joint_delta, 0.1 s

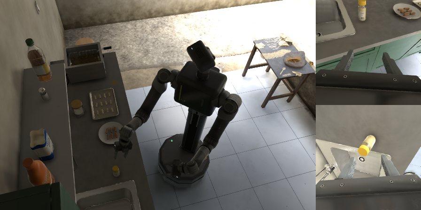R joints 33 13 94 10 -101 135, 631 -262 177, 43 -2 -90, -72 59 -36, 60. L joints 17 -3 93 -132 82 -60, 542 23 123, 28 -79 -54, -94 -34 0, 68. Torso joints 894. Camera 1189 291 1779, -53 -28 -80, -50 87 3

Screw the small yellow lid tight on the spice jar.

done
